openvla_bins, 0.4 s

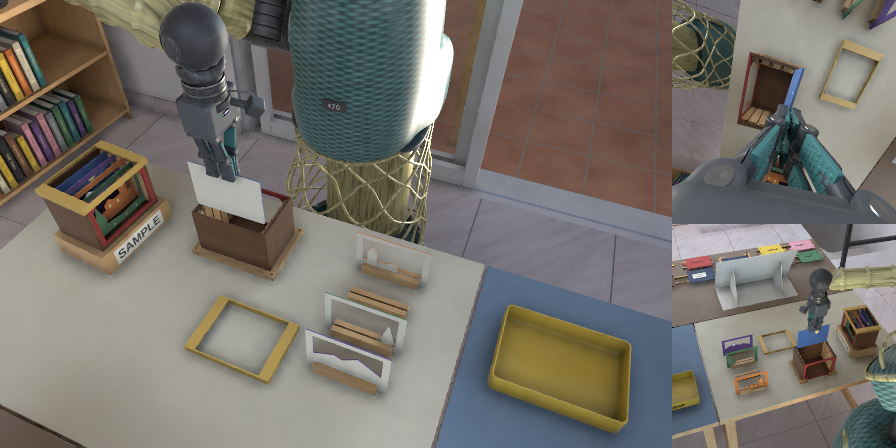R -189 -93 880, 0 68 73, -39 67 -63, 1. Camera 804, 0 -69 -73

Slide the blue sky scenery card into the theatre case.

129 135 138 130 127 127 0
